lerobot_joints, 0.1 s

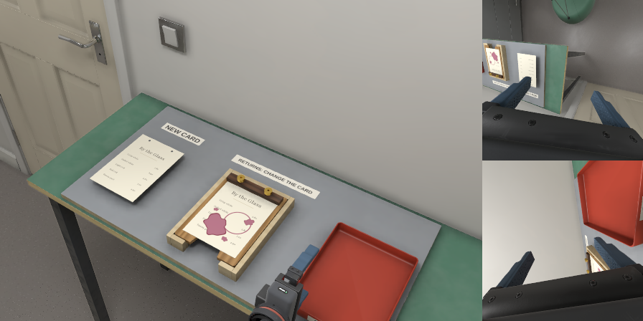R joints 77 75 -79 129 13 -35 -15, 770 -303 182, 93 34 -16, -15 -5 -99, 110. L joints 38 105 -14 108 131 -98 31, 500 604 352, 7 -38 -92, -19 90 -39, 110. Torso joints 574. Base. Camera 331 -679 1026, 43 57 -69, 80 -60 0
{"right_j1.pos": 76.9, "right_j2.pos": 74.6, "right_j3.pos": -78.8, "right_j4.pos": 128.6, "right_j5.pos": 13.3, "right_j6.pos": -35.0, "right_j7.pos": -14.6, "right_grip.pos": 100, "left_j1.pos": 38.0, "left_j2.pos": 105.0, "left_j3.pos": -13.7, "left_j4.pos": 108.1, "left_j5.pos": 130.6, "left_j6.pos": -98.3, "left_j7.pos": 31.5, "left_grip.pos": 100, "t1.pos": 574.4, "forward.pos": 0.0, "left.pos": 0.0, "turn_left.pos": 0.0}

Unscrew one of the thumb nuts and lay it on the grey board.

{"right_j1.pos": 76.9, "right_j2.pos": 74.6, "right_j3.pos": -78.8, "right_j4.pos": 128.6, "right_j5.pos": 13.3, "right_j6.pos": -35.0, "right_j7.pos": -14.5, "right_grip.pos": 100, "left_j1.pos": 42.5, "left_j2.pos": 102.9, "left_j3.pos": -17.4, "left_j4.pos": 108.5, "left_j5.pos": 131.5, "left_j6.pos": -99.1, "left_j7.pos": 31.8, "left_grip.pos": 100, "t1.pos": 574.5, "forward.pos": 0.0, "left.pos": 0.0, "turn_left.pos": 0.0}
